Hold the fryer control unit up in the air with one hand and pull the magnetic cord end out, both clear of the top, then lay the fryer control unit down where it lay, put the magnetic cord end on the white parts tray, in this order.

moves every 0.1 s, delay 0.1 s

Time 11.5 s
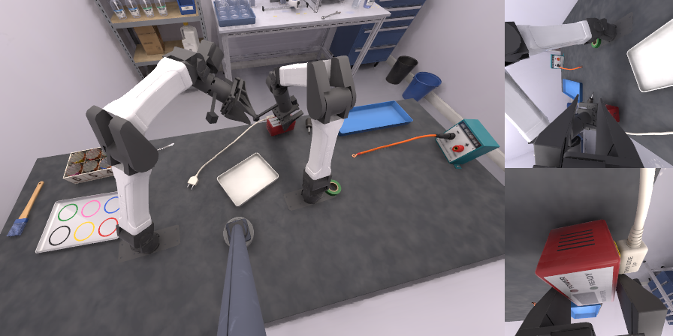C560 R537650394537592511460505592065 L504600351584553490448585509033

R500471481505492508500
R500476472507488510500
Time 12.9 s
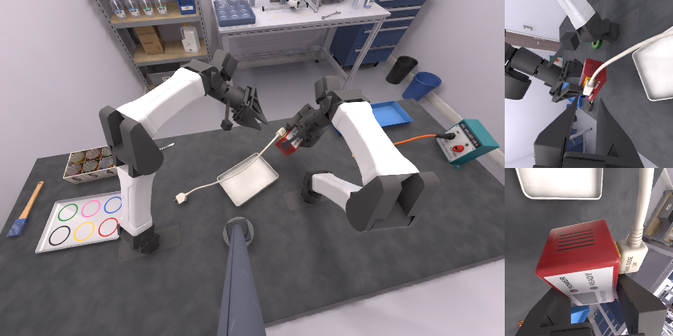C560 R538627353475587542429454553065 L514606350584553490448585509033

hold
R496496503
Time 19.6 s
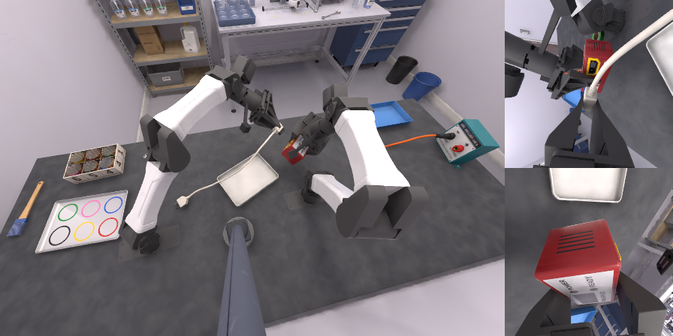C560 R542631347479590537426460554065 L526611354584553488449585515018

L500499499500501499497
R500500507501502500500 L498502496501501500497
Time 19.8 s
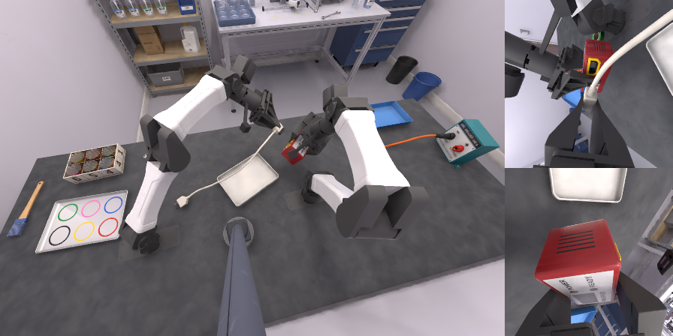C560 R542631347479590537426460554065 L526611354584553488449585515018

R504503513500505497500 L494505489502502502497
R509506523498509494500 L489507481504503504497
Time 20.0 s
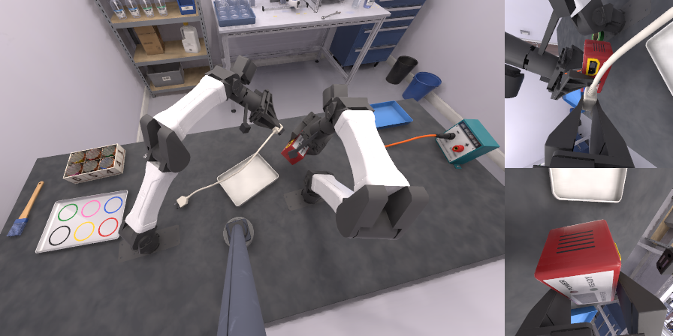C560 R543631348480591537426462555065 L526612353584553488449585516018

R511509531497513491500 L485509473505504506497
R510510538496515489500 L483512467507505507497
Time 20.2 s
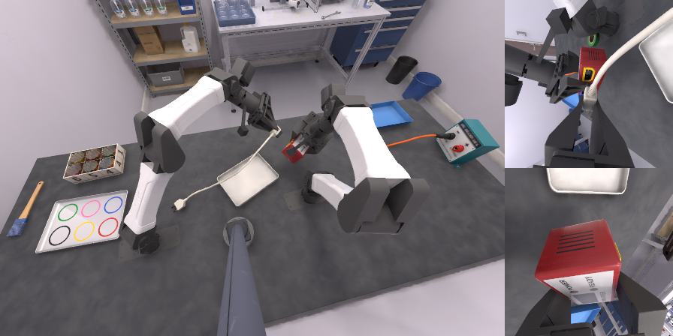C560 R545633351488593535428467561065 L523614349582556488447582520018

R506510543496517488500 L481514465508506507497
R500510549496517488500 L481516467508506508497
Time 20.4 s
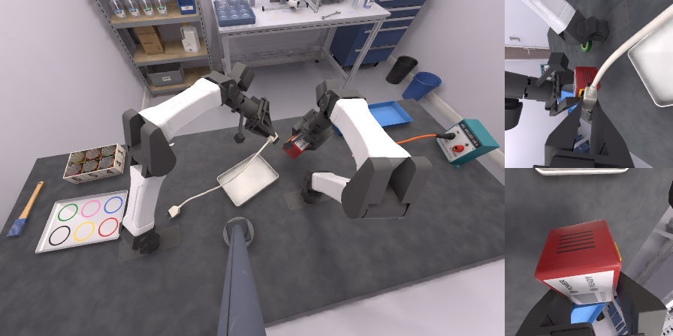C560 R548635358499595532432476569065 L520616343579560488444579526018

R494511553496517488500 L482517470508506508497
R487512556496516488500 L483518475509506509500
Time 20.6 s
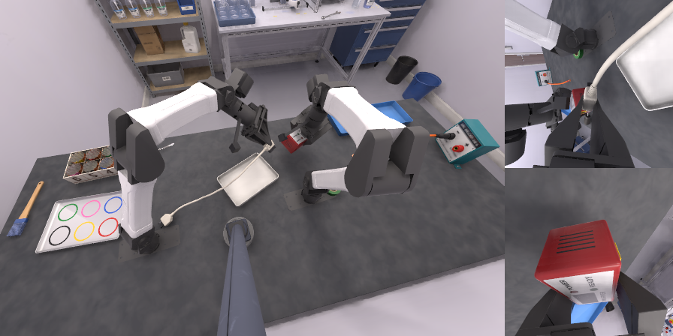C560 R548638366511596527438485577065 L516619337575565488441574532018

R481513558496516488500 L484519479509507509500
R478515556496515489500 L487519483509507509500
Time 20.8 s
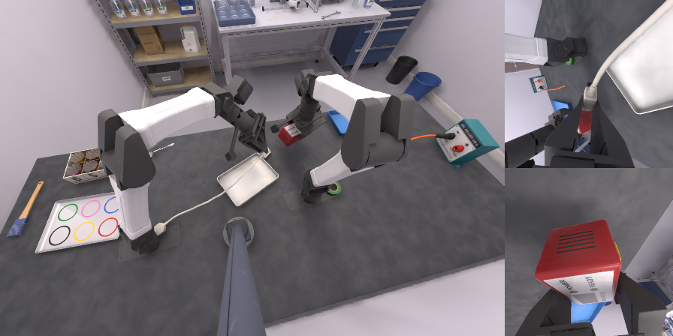C560 R545640376521595522445493583065 L513623332570570489438568539018

R478517551496513490500 L489519487509507508500
R482519538497510492500 L491518492509506508500
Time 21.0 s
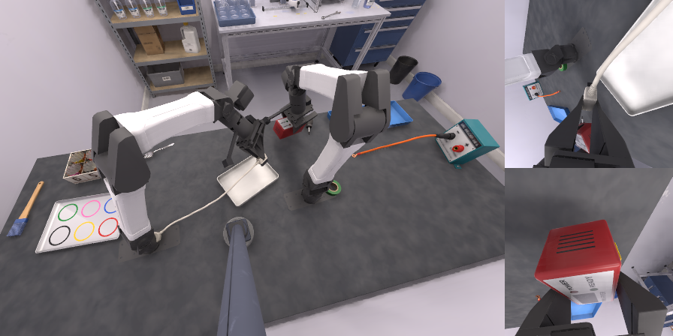C560 R541643386530594516453499588065 L511627329566575490436562546018

R488521525499506495500 L493517496509506508500
R495520512499503497500 L495514499508505507500
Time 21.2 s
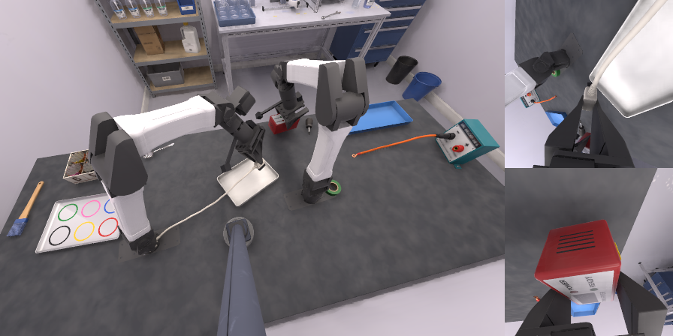C560 R538647393535593512459503591065 L509630328561579492435556552018

R499518506 L496511501506505506500
R501513503 L497508501504503504500
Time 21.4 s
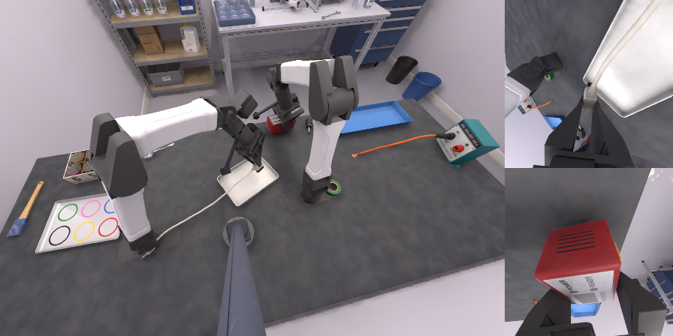C560 R537651394536593511460505592065 L508633328557582494435550557018

R501509502501500500510 L499505500
hold
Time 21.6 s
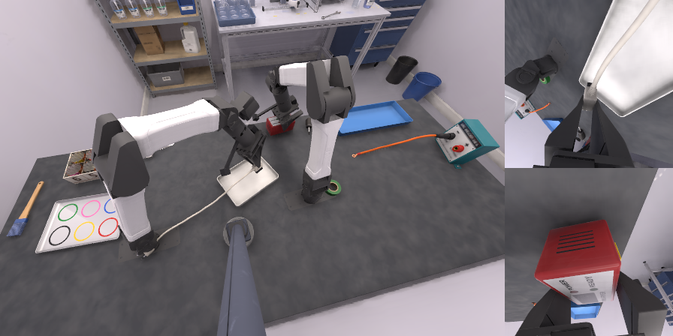C560 R537653395536593511460505592065 L508634329555583495435547559018

R501502501 L500501499
hold
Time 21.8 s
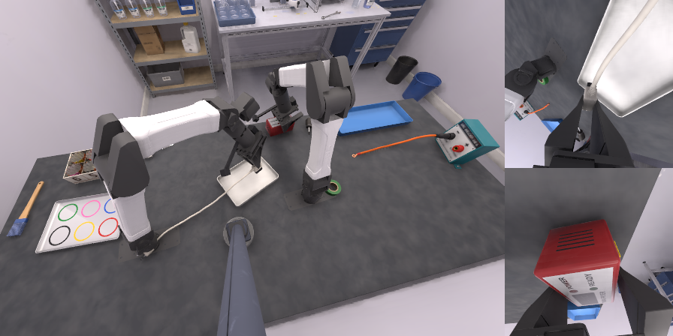C560 R537654395536593511460504592075 L508634328555583495435547559018

hold
hold
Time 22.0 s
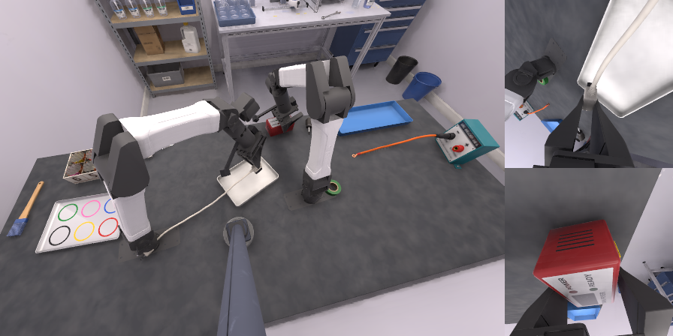C560 R537654395536593511460504592075 L508635328555583495434547559018

R498493499 L499507503501502500500
R495484498 L497515507501503500500
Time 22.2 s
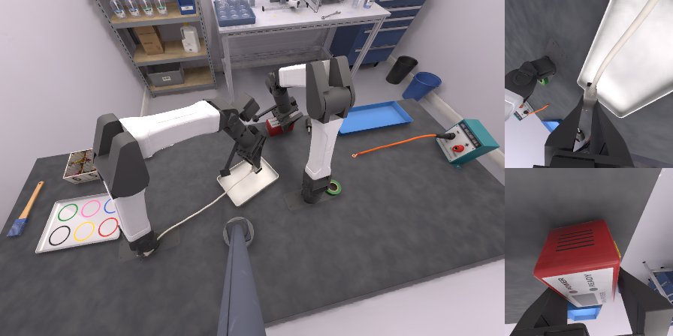C560 R537654395536593511460504592075 L507635329555583495434547559018

R492474497 L496523509501504500500
R490468495 L495528511501504500500
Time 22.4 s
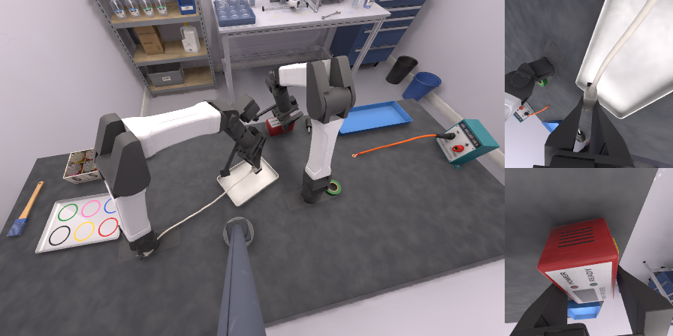C560 R536650394536593511460504592075 L507638330555584495436546561018

R492465488 L494528510501504500500
R495464481 L495525507500503500500
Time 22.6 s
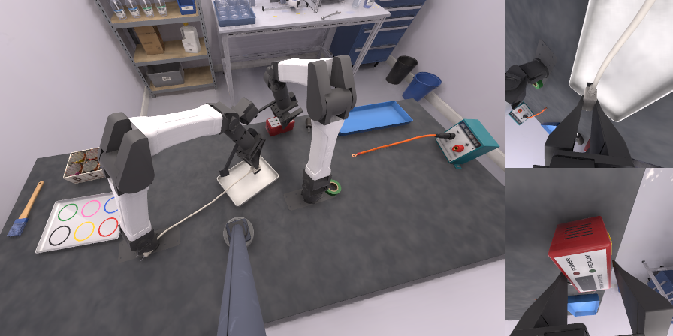C560 R533644393536593511460504592075 L506644332554584494437545564018

R498463474 L497519504500502500500
R500463470 L498514502
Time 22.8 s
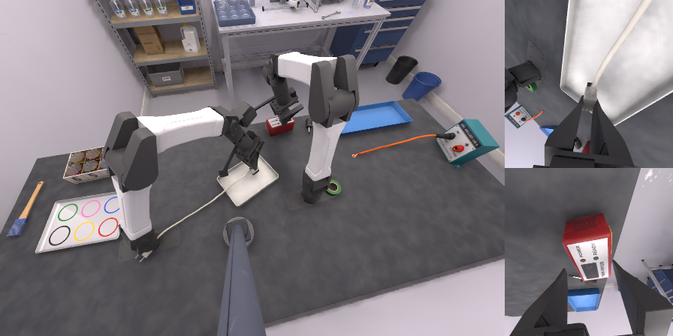C560 R533637389536593511460504592075 L505648333554584493438545565018

R500467471 L499508500
R500473475 L500504500500500500516
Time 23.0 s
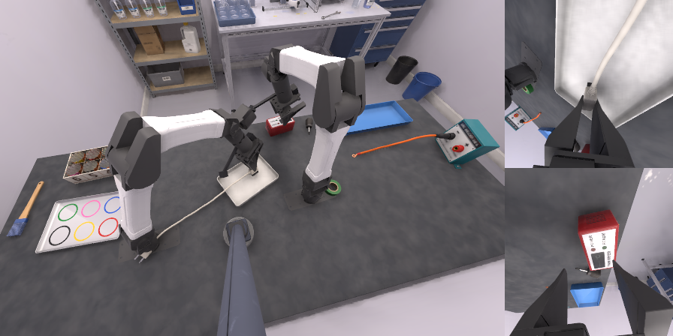C560 R532631383536593511460504592075 L504650334554584493439544565018

R501483484 L500502500
hold
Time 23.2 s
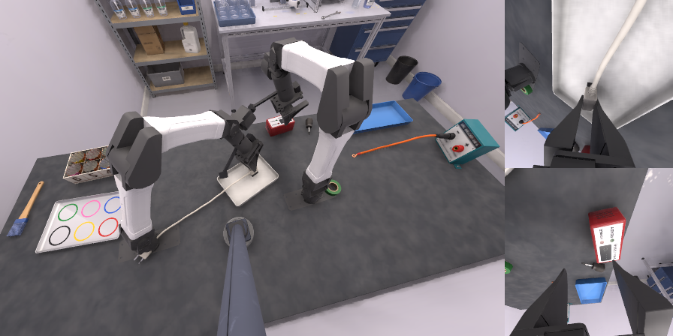C560 R532626379536593511460504592075 L504651334554584493439544565034

hold
hold
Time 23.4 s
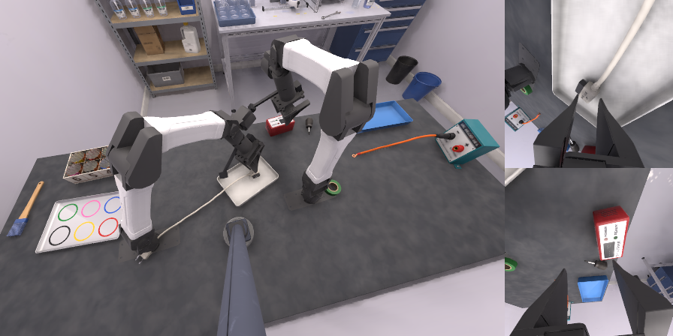C560 R533625378536593511460505592075 L504651334554584493439544565034

R500499500
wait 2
L499495502
L497489504500500500505
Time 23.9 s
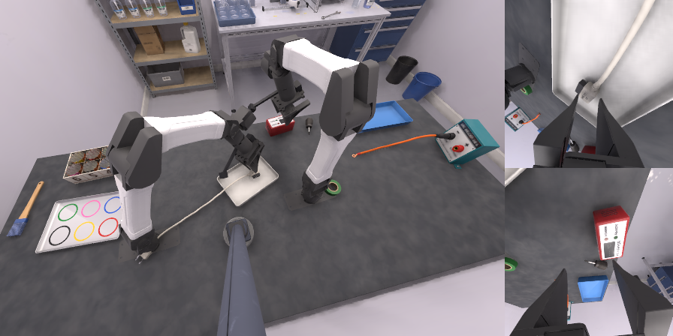C560 R533625378536593511460504592075 L504651334554584493439544565034

L493480504
L489472501500500499525
